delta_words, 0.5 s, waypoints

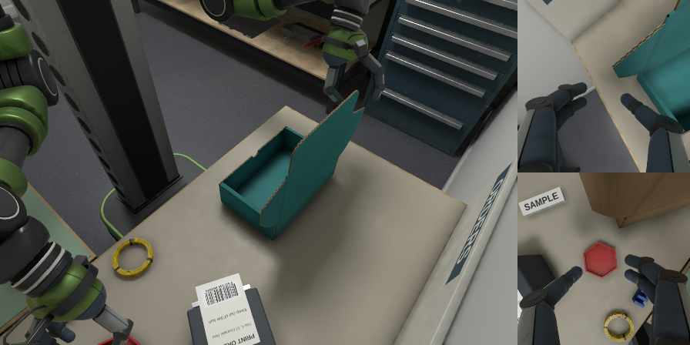R -231 520 99, -2 95 -31, -100 0 7, 60, tips 0 -40 145, 12 38 147, -12 37 146. L 226 452 568, 40 83 -39, -91 32 -25, 48, tips 0 33 145, 12 -32 147, -12 -32 146. Base. Camera 1447, 1 78 62, 100 -2 0

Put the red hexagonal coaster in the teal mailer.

R right 7 down 54 near 4 ccw 1 open 41t500480500i500521499m500521500 L right 0 close 1t500500500i500499500m500500500 B500500500
